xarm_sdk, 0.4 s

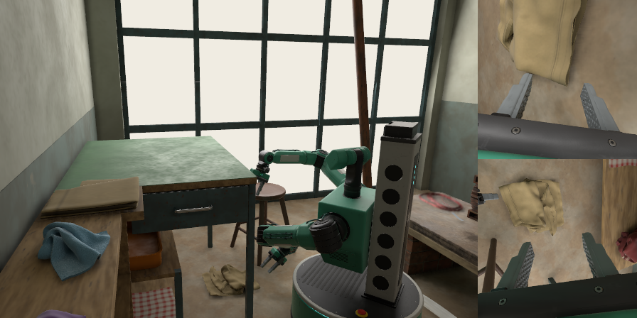R 621 -85 565, 17 39 -90, 52 74 42, 60. L 530 -107 103, 48 52 -71, -36 -62 -69, 60. Base. Camera -348 1505 1225, 54 -81 -25, -83 -56 1
right.set_servo_cartesian([621.0, -85.3, 564.5, 154.9, -4.2, 147.2])
right.set_gripper_position(462)
left.set_servo_cartesian([530.0, -107.1, 102.8, -135.6, -6.5, -36.3])
left.set_gripper_position(464)
base.move(0.0, 0.0, 0.0)

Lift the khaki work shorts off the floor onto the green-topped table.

right.set_servo_cartesian([620.8, -85.4, 564.4, 154.8, -4.2, 147.2])
left.set_servo_cartesian([539.1, -90.4, 71.1, -133.6, -6.0, -36.1])
base.move(0.2, -0.2, 0.0)
